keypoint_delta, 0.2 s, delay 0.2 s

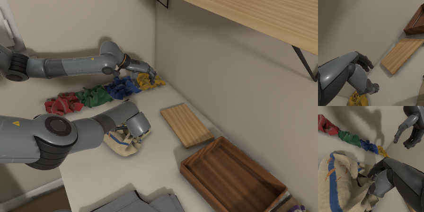R -97 708 682, -12 97 19, -1 -19 98, 24, tips 17 27 124, 25 67 125, 6 67 125, -14 67 121. L -49 565 842, 18 97 14, -95 21 -24, 49, tips 17 -14 123, 27 -79 124, 6 -80 124, -16 -80 121. Camera 740, 2 64 77, 100 -3 0

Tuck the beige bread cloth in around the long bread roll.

R504484501499502489500497513t500493500i500505500m500505500r500505500 L500500500496501499504499501t500500500i500500500m500500500r500500500
